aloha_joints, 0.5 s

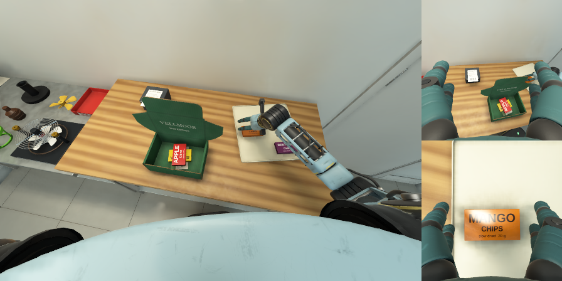R joints 12 36 -28 105 21 -72 125, 522 -246 54, 50 -2 -87, -3 -100 0, 112, tips 19 -66 131, 19 66 131, -19 66 131, -19 -66 131. L joints 27 59 45 130 101 -99 108, 367 321 562, 79 -47 -39, -46 -88 13, 112, tips 19 66 131, 19 -66 131, -19 -66 131, -19 66 131. Torso joints 824. Base. Head -5 60. Camera 119 -5 647, 49 -5 -87, -9 -100 0
[0.474, 1.034, 0.794, 2.266, 1.761, -1.722, 1.888, 1.00, 0.019, 0.066, 0.131, 0.019, -0.066, 0.131, -0.019, -0.066, 0.131, -0.019, 0.066, 0.131, 0.208, 0.633, -0.490, 1.827, 0.367, -1.249, 2.183, 1.00, 0.019, -0.066, 0.131, 0.019, 0.066, 0.131, -0.019, 0.066, 0.131, -0.019, -0.066, 0.131, 0.824, 0.000, 0.000, 0.000, -0.091, 1.053]

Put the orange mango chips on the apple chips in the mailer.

[0.473, 1.034, 0.793, 2.266, 1.761, -1.722, 1.888, 1.00, 0.019, 0.066, 0.131, 0.019, -0.066, 0.131, -0.019, -0.066, 0.131, -0.019, 0.066, 0.131, 0.207, 0.614, -0.503, 1.761, 0.354, -1.188, 2.162, 1.00, 0.019, -0.067, 0.131, 0.019, 0.066, 0.131, -0.019, 0.066, 0.131, -0.019, -0.067, 0.131, 0.824, 0.000, 0.000, 0.000, -0.091, 1.053]
